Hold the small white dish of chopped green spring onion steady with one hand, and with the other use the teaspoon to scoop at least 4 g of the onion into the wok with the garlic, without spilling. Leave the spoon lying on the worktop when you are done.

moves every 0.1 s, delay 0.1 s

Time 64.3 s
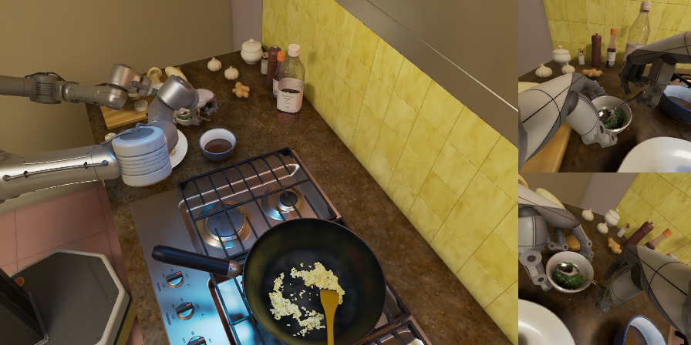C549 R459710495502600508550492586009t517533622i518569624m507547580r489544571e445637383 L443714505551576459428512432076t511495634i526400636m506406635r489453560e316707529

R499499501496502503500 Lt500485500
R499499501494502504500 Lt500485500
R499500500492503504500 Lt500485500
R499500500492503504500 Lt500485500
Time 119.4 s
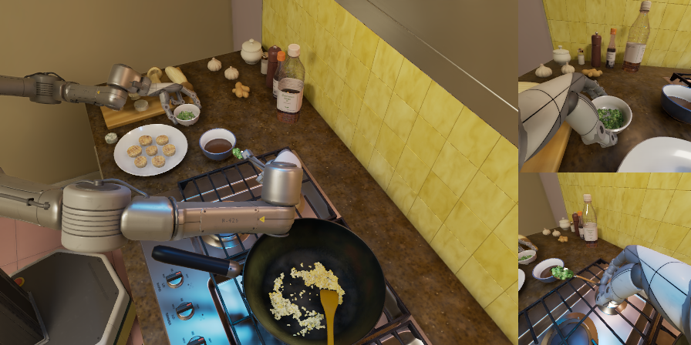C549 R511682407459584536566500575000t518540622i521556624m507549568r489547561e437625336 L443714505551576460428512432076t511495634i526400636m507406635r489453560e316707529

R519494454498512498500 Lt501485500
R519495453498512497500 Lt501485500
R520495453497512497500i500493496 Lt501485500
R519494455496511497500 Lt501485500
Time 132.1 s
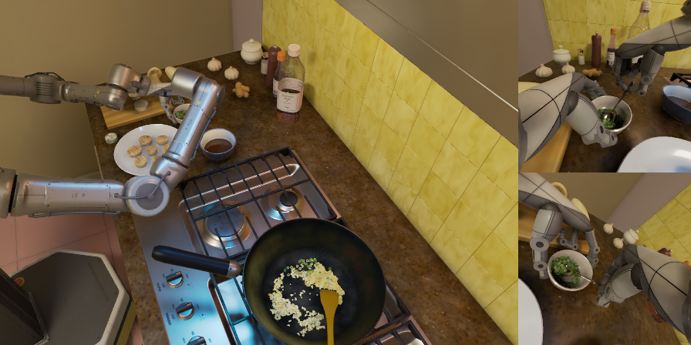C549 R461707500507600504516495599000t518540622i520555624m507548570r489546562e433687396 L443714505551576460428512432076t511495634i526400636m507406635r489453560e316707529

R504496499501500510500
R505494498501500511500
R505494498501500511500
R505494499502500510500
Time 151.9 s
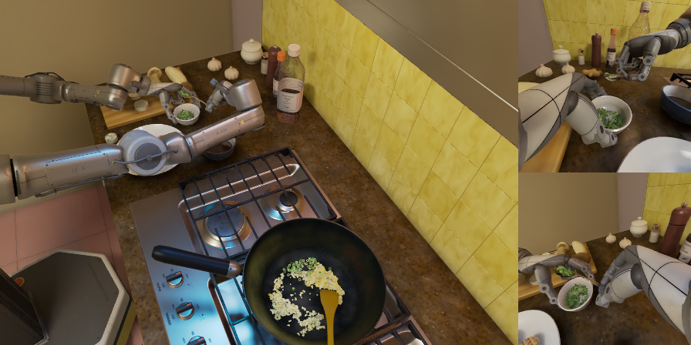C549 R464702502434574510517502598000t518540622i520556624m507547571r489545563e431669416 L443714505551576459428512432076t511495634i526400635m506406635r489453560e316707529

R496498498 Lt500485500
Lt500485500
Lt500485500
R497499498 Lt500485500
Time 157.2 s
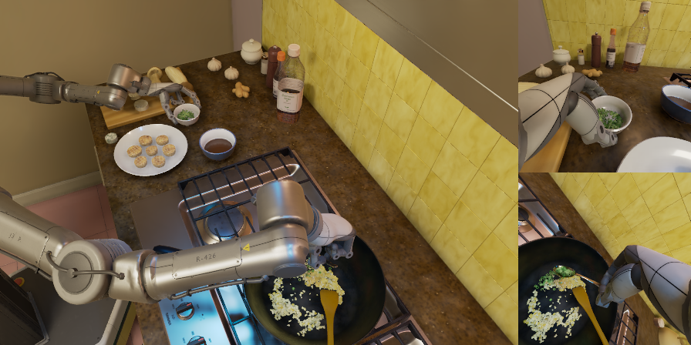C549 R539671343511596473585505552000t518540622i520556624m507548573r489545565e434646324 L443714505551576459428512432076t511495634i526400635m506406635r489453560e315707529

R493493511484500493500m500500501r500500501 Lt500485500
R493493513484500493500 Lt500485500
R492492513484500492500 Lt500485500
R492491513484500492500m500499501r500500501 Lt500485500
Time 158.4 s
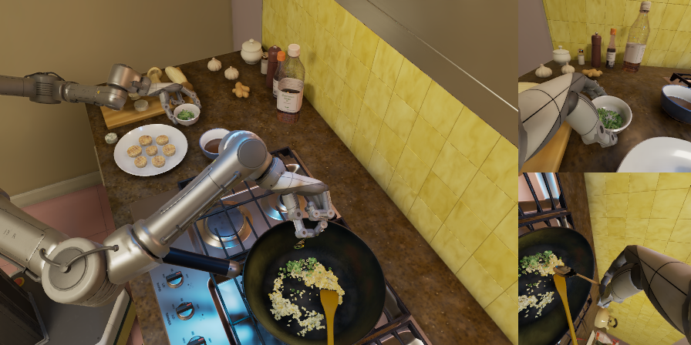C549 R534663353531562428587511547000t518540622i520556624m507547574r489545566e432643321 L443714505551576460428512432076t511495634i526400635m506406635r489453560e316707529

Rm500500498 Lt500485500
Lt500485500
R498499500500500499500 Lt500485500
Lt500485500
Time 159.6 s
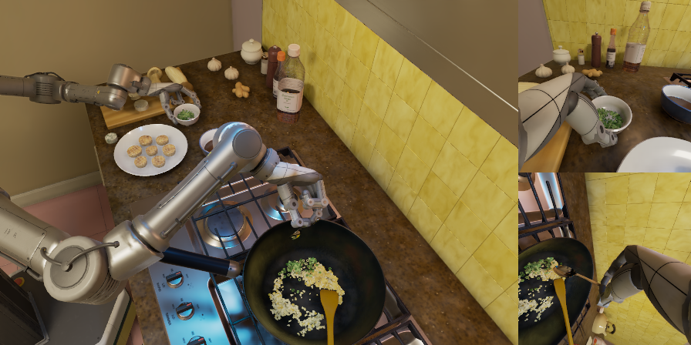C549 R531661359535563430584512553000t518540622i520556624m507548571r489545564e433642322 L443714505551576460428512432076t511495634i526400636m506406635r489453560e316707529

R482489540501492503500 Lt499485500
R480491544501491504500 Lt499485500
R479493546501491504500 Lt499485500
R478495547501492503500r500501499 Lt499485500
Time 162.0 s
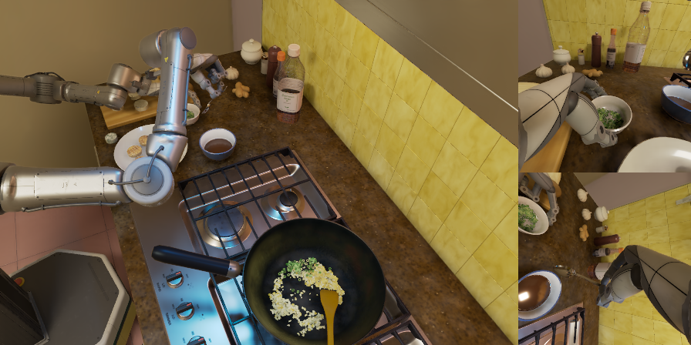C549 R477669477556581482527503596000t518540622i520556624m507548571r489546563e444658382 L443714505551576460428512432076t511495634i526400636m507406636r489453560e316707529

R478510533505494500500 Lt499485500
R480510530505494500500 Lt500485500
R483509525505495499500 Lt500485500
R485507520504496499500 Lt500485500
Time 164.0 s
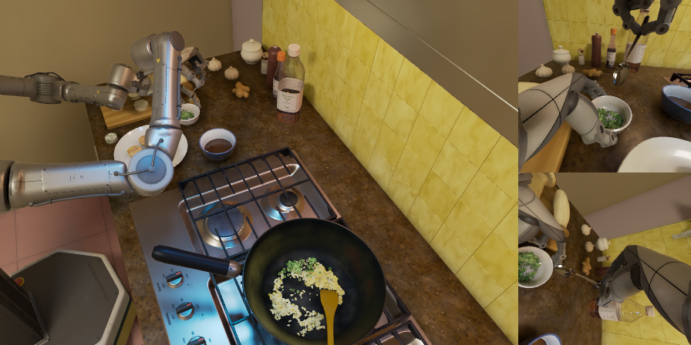C549 R463677501558581500512491599000t518540622i520556624m507548571r489546563e440667396 L443714505551576459428512432076t511495634i526400636m507406636r489453560e316707529

R498502499500500498500 Lt500485500
R496506498500500496500 Lt500485500
R495513495499500492500 Lt500485500
R493518494499500490500e497517495 Lt500485500
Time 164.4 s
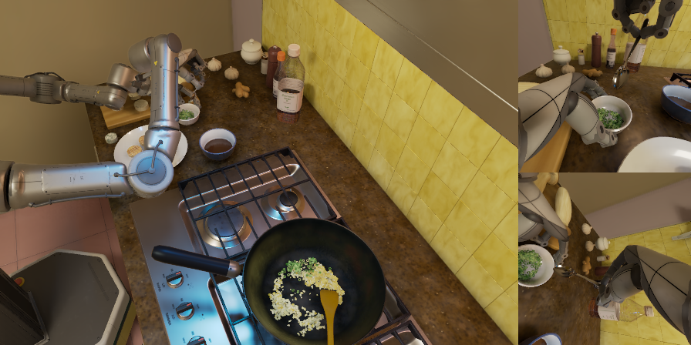C549 R462679501562579500511491599000t518540622i520556624m507548571r489546563e440668395 L443714505551576459428512432076t511495634i526400636m507406635r489453560e316707529

R492520494499500489500e495523495 Lt500485500
R492520494499500488500e493525496 Lt500485500
R493518495499500490500e493522497 Lt500485500
R494515497499500493500e494517499 Lt500485500
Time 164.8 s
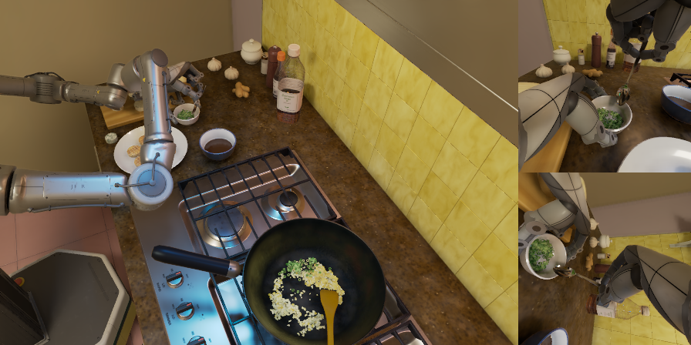C549 R460687498574567499510491599000t518540622i520556624m507548571r489546563e438676393 L443714505551576459428512432076t511495634i526400636m507406635r489453560e316707529

R495512499500500496500 Lt500485500
R496510500500500498500 Lt500485500
R497508500500500500500 Lt500485500m500507499
R499509499500500503500 Lt500485500
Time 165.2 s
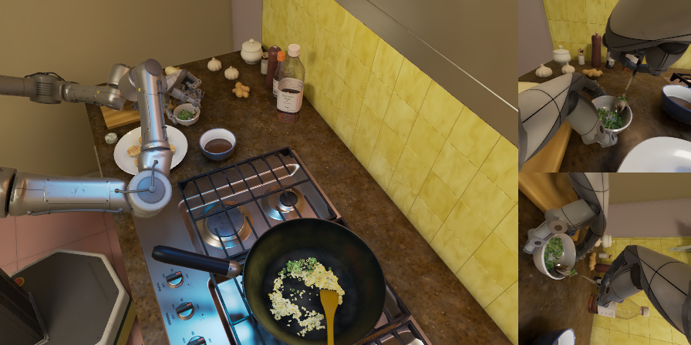C549 R459692498577563499509490599000t518540622i520556624m507548571r489546563e436682392 L443714505551576459428512432076t511495634i526400636m507406635r489453560e316707529

R501508499500500507500 Lt500485500
R503506499501500509500 Lt500485500
R503505499501500510500 Lt500485500
R503504498501500511500 Lt500485500
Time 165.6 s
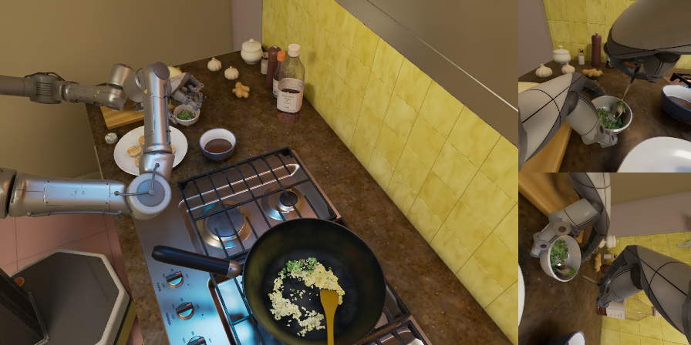C549 R459696498570571499510491599000t518540622i520556624m507548571r489546563e435684391 L443714505551576459428512432076t511495634i526400636m507406635r489453560e316707529

R503503499501500511500 Lt501485500
R503504499501500511500 Lt501485500
R503505500501500511500 Lt501485500
R503505500501500511500 Lt501485500
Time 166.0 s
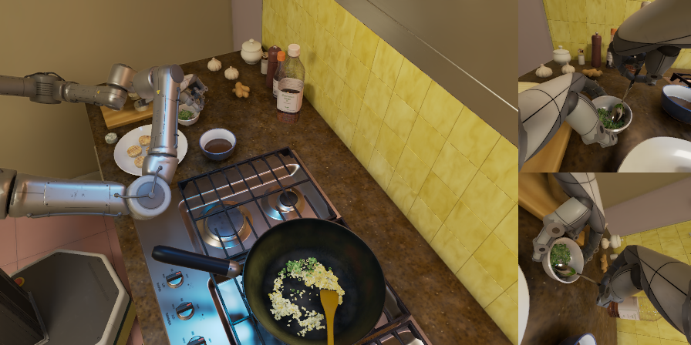C549 R460699498557582500512491599000t518540622i520556624m507548571r489546563e435684391 L443714505551576460428512432076t511495634i526400636m507406635r489453560e316707529

R502505500501500511500 Lt501485500
R501506500501500511500 Lt501485500
R501506500501500511500 Lt501485500
R501506501501500511500 Lt501485500
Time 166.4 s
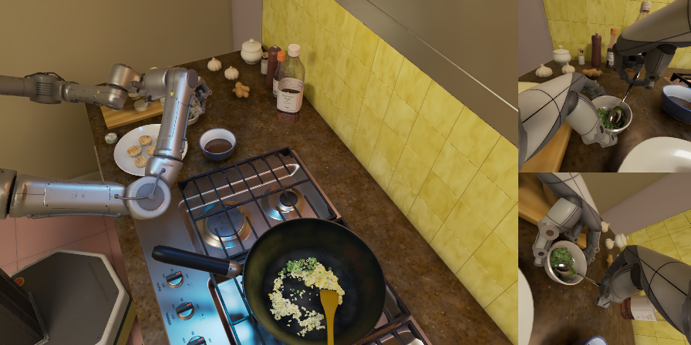C549 R461702498542591501513492599000t518540622i520556624m507548571r489546563e435685391 L443714505551576460428512432076t511495634i526400636m507406635r489453560e316707529

R501506501501500511500 Lt501485500
R500506501501500510500 Lt501485500
R500505501501500510500 Lt501485500
R500505501501500511500 Lt501485500
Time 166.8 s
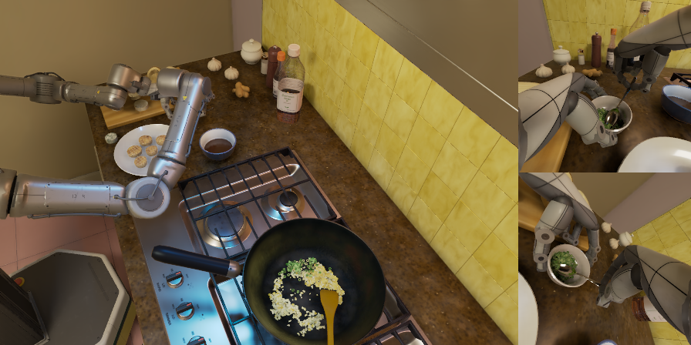C549 R461706499525597503515493599000t518540622i520556624m507548571r489546563e433687393 L443714505551576460428512432076t511495634i526400636m507406635r489453560e316707529

R499504501501500511500 Lt501485500
R499503501501500511500 Lt501485500
R500501500501500511500 Lt501485500
R500500499501500510500 Lt501485500
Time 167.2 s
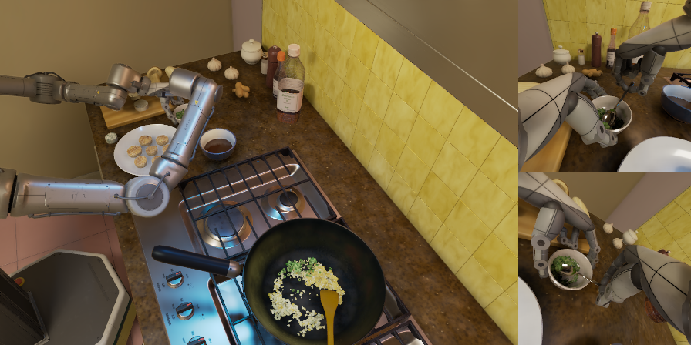C549 R461707500510599504516494599000t518540622i520556624m507548571r489546563e433687395 L443714505551576460428512432076t511495634i526400636m507406635r489453560e316707529

R501497499501500510500
R503494499501500510500
R504493499501500509500
R505494498501500510500
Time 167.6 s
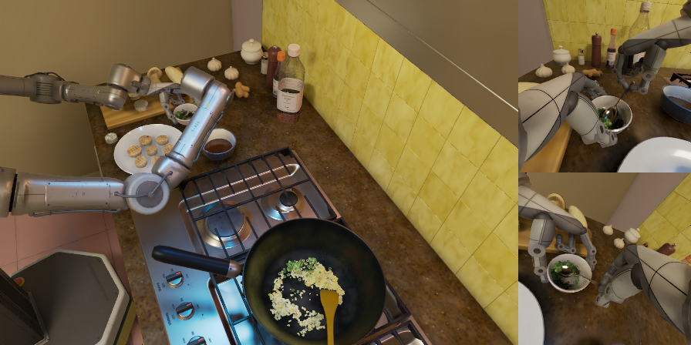C549 R461706500495600505516495599000t518540622i520556624m507548571r489546563e432687397 L443714505551576460428513432076t511495634i526400636m507406635r489453560e316707529

R505493498501500510500
R505494498501500510500
R504496498501501511500
R504496499501501511500
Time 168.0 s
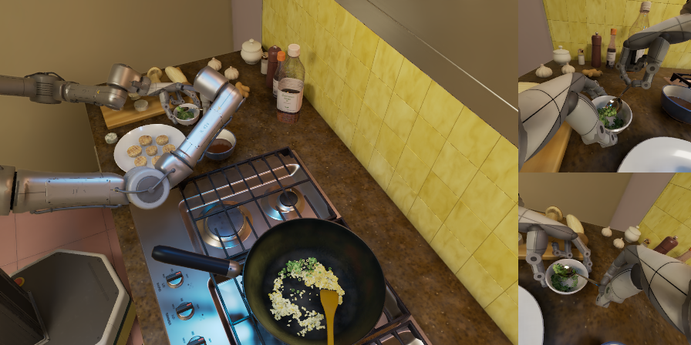C549 R463704499480598507517497598000t518540622i520556624m507548571r489546563e433684400 L443714505551576460428512432076t511495634i526400636m507406635r489453560e316707529

R504496499501500511500
R504496498501500511500
R502497498501500511500
R500497499501500511500
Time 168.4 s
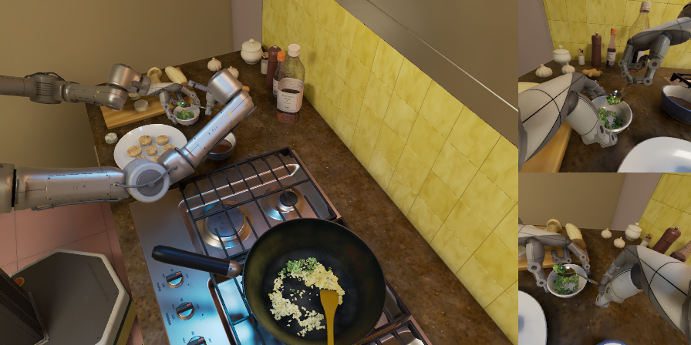C549 R465703499463593508518498598000t518540622i520556624m507548571r489546563e433681403 L443714505551576460428512432076t511495634i526400636m507406635r489453560e316707529

R499498499501500510500
R498499499501500510500
R497499499501500511500
R497499499501500511500
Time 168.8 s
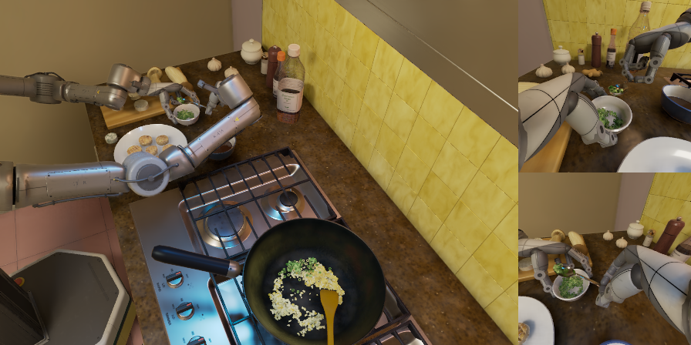C549 R464702499447584510518500598000t518540622i520556624m507548571r489546563e432678407 L443714505551576460428512432076t511495634i526400636m507406635r489453560e316707529

R497499499501500511500
R497499499500500510500
R497498499500500507500
R498499499500500504500
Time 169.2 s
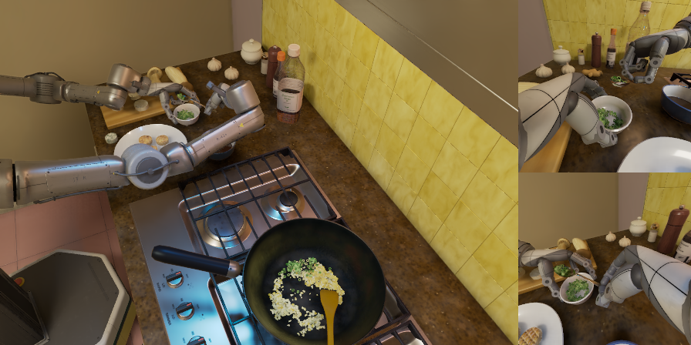C549 R463702499436576510518502598000t518540622i520556624m507548571r489546563e432676410 L443714505551576460428512432076t511495634i526400636m507406635r489453560e316707529

R498499499
hold
hold
hold
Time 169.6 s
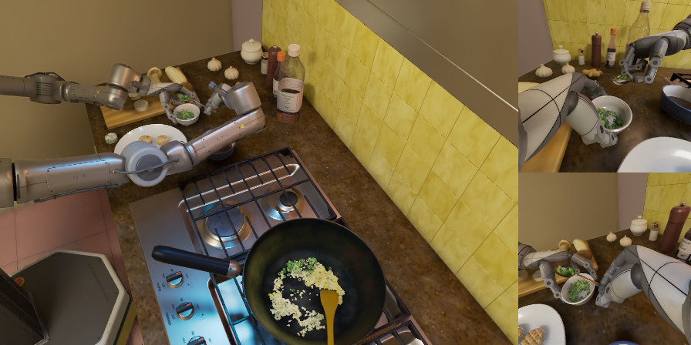C549 R463702499434575510518502598000t518540622i520556624m507548571r489546563e432675411 L443714505551576459428512432076t511495634i526400636m507406635r489453560e316707529

hold
hold
R497498498
hold
hold
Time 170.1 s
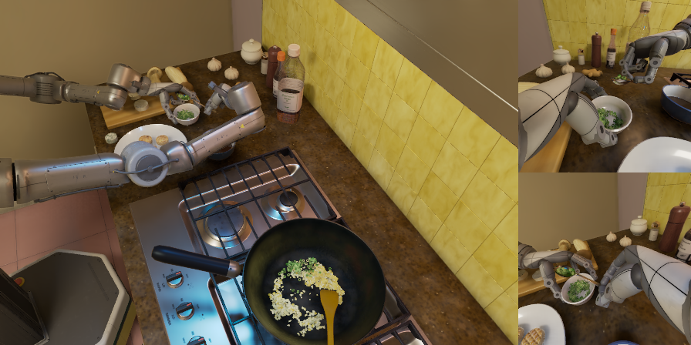C549 R463702499434575510518502598000t518540622i520556624m507548571r489546563e432675411 L443714505551576459428512432076t511495634i526400636m507406635r489453560e316707529

R498499499500500501500
hold
R498498499
R500496499
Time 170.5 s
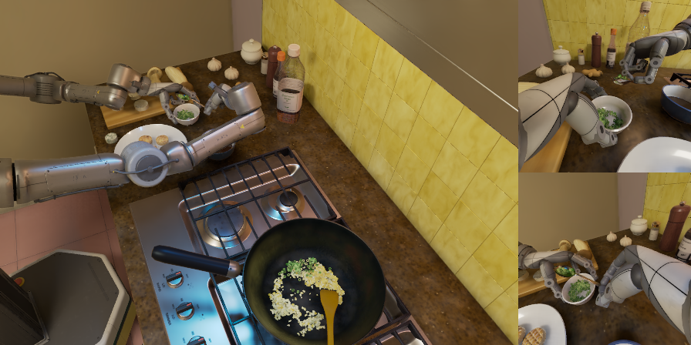C549 R463702499434574510518502598000t518540622i520556624m507548571r489546563e432675411 L443714505551576459428512432076t511495634i526400636m507406635r489453560e316707529

R502494498501501499500
R504491496
R507489494501501499500
R511485491501501499500
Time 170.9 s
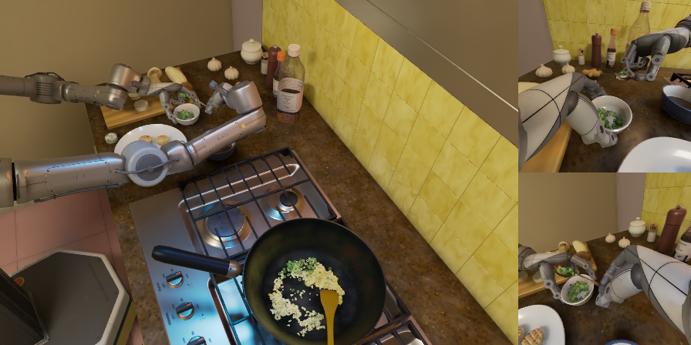C549 R464700498434575511518501598000t518540622i520556624m507548571r489546563e432673411 L443714505551576459428512432076t511495634i526400636m507406635r489453560e316707529

R515483487501502498500
R518480482500504497500
R521480477500505497500
R522481471500505497500
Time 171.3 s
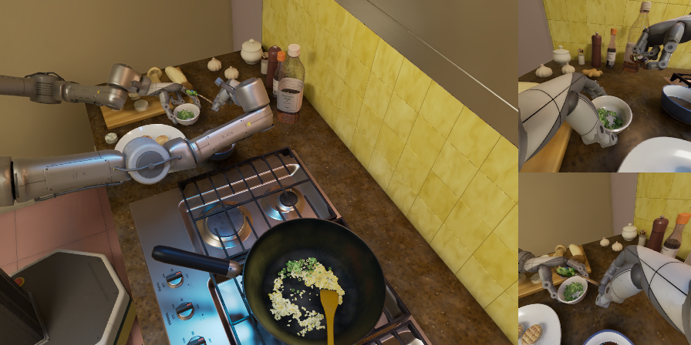C549 R472693493437576514522500598000t518540622i520556624m507548571r489546563e435669408 L443714505551576459428512432076t511495634i526400636m507406635r489453560e316707529

R523481468500505497500
R523482465499506497500
R522483463499506497500
R521485461500505498500
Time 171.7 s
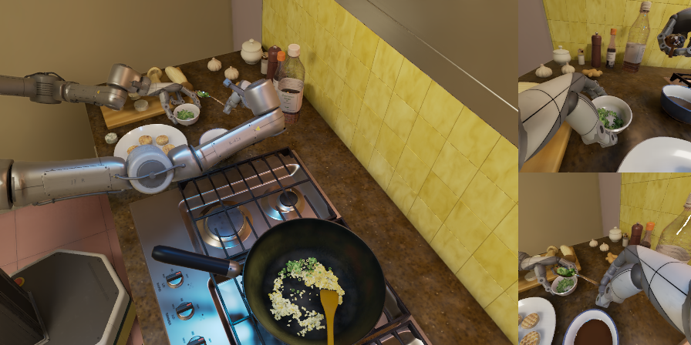C549 R483686480442579519530499595000t518540622i520556624m507548571r489546563e439666398 L443714505551576459428512432076t511495634i526400636m507406635r489453560e316707529

R520487459500504499500
R519488457499503499500
R518488455499502499500
R517489452500501499500
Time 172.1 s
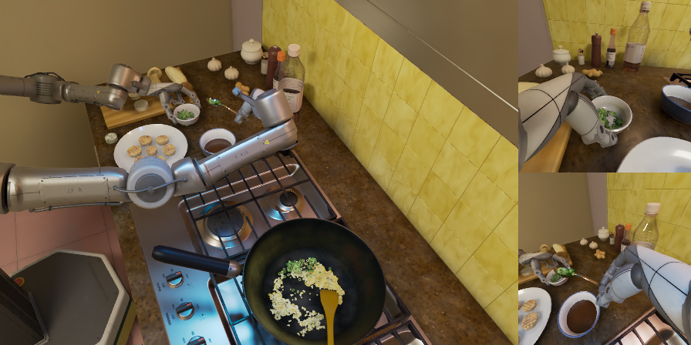C549 R493681463445581522536499593000t518540622i520556624m507548571r489546563e442664386 L443714505551576459428512432076t511495634i526400636m507406635r489453560e316707529

R517490451500501499500
R516491451499502500500
R516490453499502500500
R516491452499503499500
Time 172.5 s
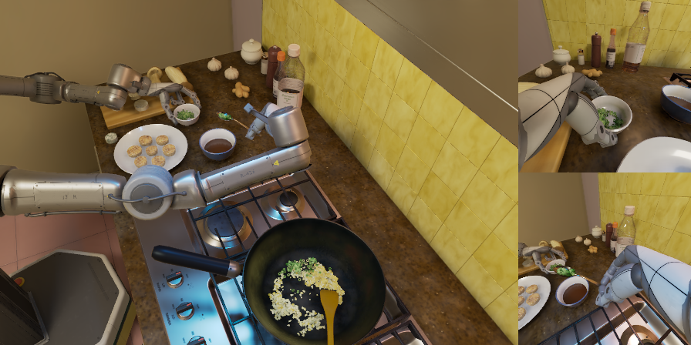C549 R501677442446581524538499592000t518540622i520556624m507548571r489546563e445659376 L443714505551576459428512432076t511495634i526400636m507406635r489453560e316707529

R516492452499504499500
R516494451499507498500
R515495452498509498500 Lt504485500m499507499
R515497451498510498500
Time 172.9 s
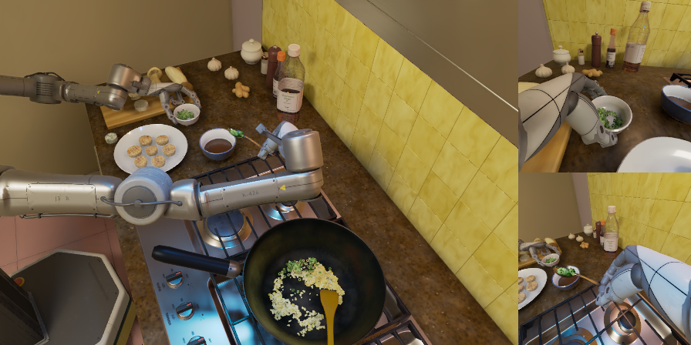C549 R510674422449582527545499590000t518540622i520556624m507548571r489546563e445652367 L443714505551576459428512432076t511495634i526400636m507406635r489453560e316707529

R515498451498512497500
R514499451498513497500
R514500450498514497500
R514500451497514497500
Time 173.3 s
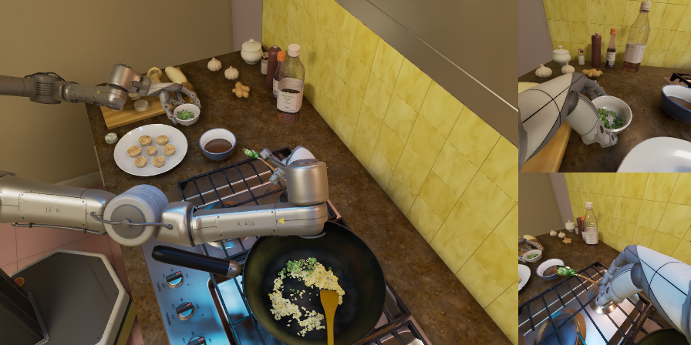C549 R518674400457584532559499581000t518540622i520556624m507548571r489546563e444650355 L443714505551576459428512432076t511495634i526400636m506406635r489453560e316707529

R515499452497514496500
R514499454496513495500
R513498455494511495500m499500501r500499501
R512498457492509494500
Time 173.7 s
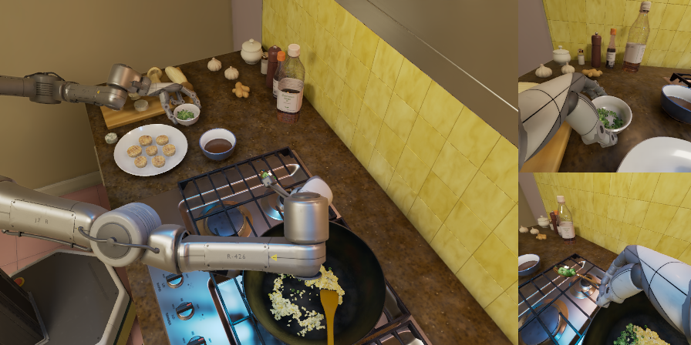C549 R526674380469588537574499567000t518540622i520556624m507548571r489546563e442649344 L443714505551576459428512432076t511495634i526400636m506406635r489453560e315707529

R511497460490508493500
R511496461488506492500m500500501r500500501
R510496463486504492500
R508495467485503491500m500500502r500500501
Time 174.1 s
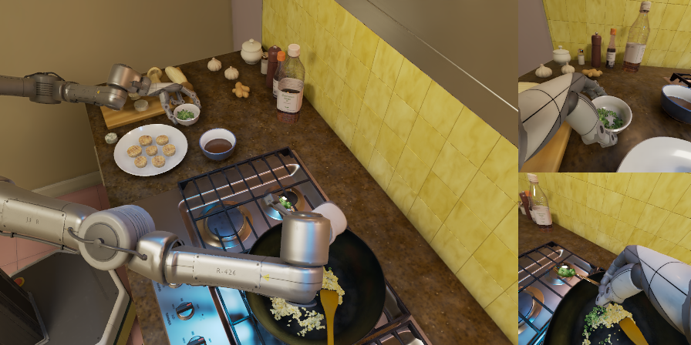C549 R533674361481594527582500558000t518540622i520556624m507547572r489545564e441642340 L443714505551576460428512432076t511495634i526400636m506406635r489453560e315707529

R507495471485503491500r500500501
R505496474484502491500
R503495480484502491500e494513484
R501495488484501491500e494515484
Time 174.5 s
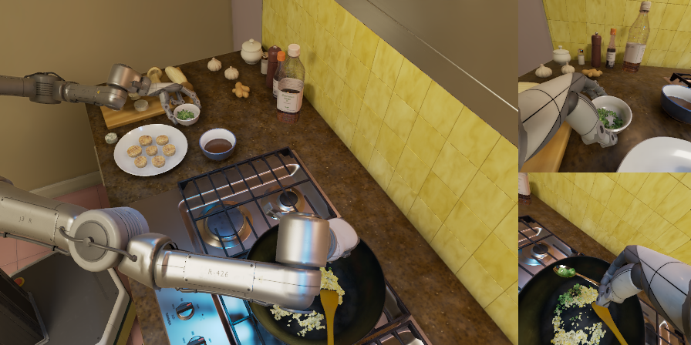C549 R538673347494600506584502554000t518540622i520556624m507547573r489545565e439640335 L443714505551576459428512432076t511495634i526400636m506406635r489453560e316707529

R499494494484501491500m500500499r500500499
R496494501483500492500
R495495505484500492500m500500498
R494495508484500492500m500500499
